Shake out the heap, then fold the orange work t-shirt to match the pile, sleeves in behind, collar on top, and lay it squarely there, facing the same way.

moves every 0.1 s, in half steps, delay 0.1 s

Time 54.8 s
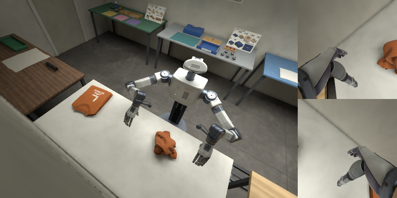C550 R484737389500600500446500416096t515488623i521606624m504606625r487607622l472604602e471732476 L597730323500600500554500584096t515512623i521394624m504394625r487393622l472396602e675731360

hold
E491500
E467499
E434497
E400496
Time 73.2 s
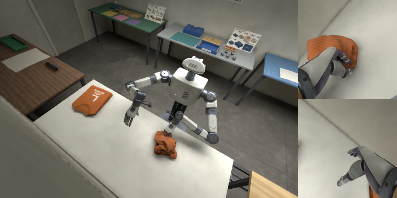C550 R484737389500600500446500416096t515488623i521606624m504606625r487607622l472604602e471732476 L560791389499600499568501574019t515469625i521445626m504425624r488441622l473440609e647762367

Lt500494500i500508498r500505500l500505500
Lt500494499r500505500l500505500
Lt500493499r500505500l500505500
Lt500493499r500505500l500505500
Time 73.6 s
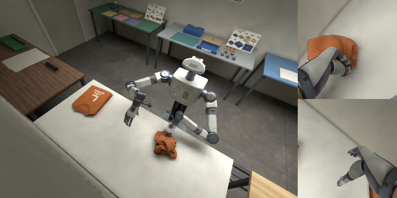C550 R484737389500600500446500416096t515488623i521606624m504606625r487607622l472604602e471732476 L560791389499600499568501574011t515464625i522451625m504425624r488447622l472446609e647762367

Lt500496499i499503499
Lt502483494i498510496m500503501r500496500l500494500
Lt504470486i497518492m500507500l500493500
Lt506460478i496523488m500510499
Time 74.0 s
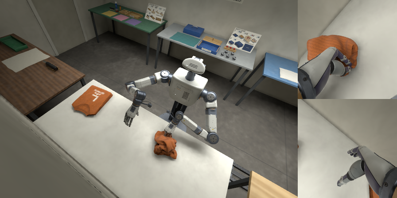C550 R484737389500600500446500416096t515488623i521606624m504606625r487607622l472604602e471732476 L560791389499600499568501574008t514461624i522450625m504426624r488448622l473446609e647762367

Lt507468481
L503512501t508478487
Lt508486492l500501500
Li498512493r500499500
Lt504515509i501493503m500496503r500504500l500505500
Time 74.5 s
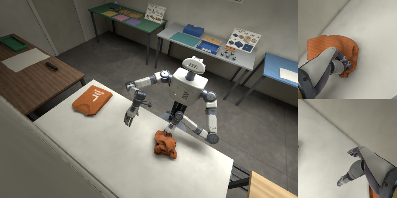C550 R484737389500600500446500416096t515488623i521606624m504606625r487607622l472604602e471732476 L560791389500600499568501574000t511441616i520460621m504432623r488447621l473443609e647762367

Ll500505500
Lt505510506r500504500l500506500
Lt506501501i500498501m500498502r500495500l500499500
L502502499t507488494i499506498m500502501l500495500
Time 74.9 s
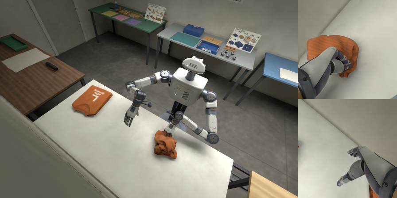C550 R484737389500600500446500416096t515488623i521606624m504606625r487607622l472604602e471732476 L560791389500600499568501574000t510449622i521456623m504431623r488451621l472449610e647762367

L502490499t508476485i498514493m500506499e497488492
L502474499t509473483i497517491m500508499r500499501
L501458497
L498446497503500501500t509479487
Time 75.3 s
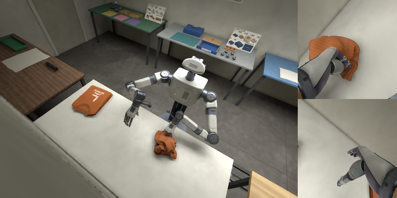C550 R484737389500600500446500416096t515488623i521606624m504606625r487607622l472604602e471732476 L560788389500600500568500574000t510441618i521458623m504434624r488446622l473444610e647760366

L498442497t509480488m500506498
L498442497
L499444498l500501500
L499450498
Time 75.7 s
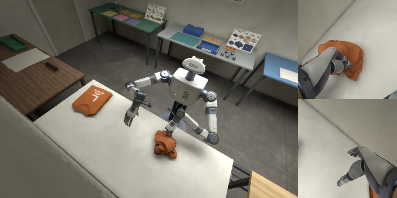C550 R484737389500600500446500416096t515488623i521606624m504606625r487607622l472604602e471732476 L560777389500600501568499574000t510441618i521458623m504434624r488446622l472444610e644756363

L499458498i498512493e484466484
L499470498t507488492i499507496m500504499e492466484
Lt506496497i500502499m500501500
Lt505504501i502498500m500499500
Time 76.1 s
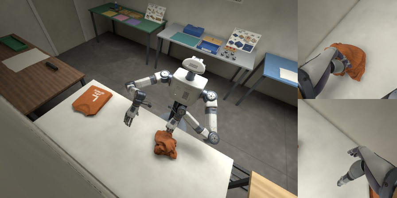C550 R484737389500600500446500416096t515488623i521606624m504606625r487607622l472604602e471732476 L560770388500600501568499574000t509441617i519458622m503434624r488446622l473445610e640751361

Lt505511505i503493502m500497501
Lt503516507i502490503m500503501r500503500l500503500
L500500500500502500500t502526507i502481504r500492499l500492500
L502500499500510500500t502535504i503469502m500492500r500478500l500480500
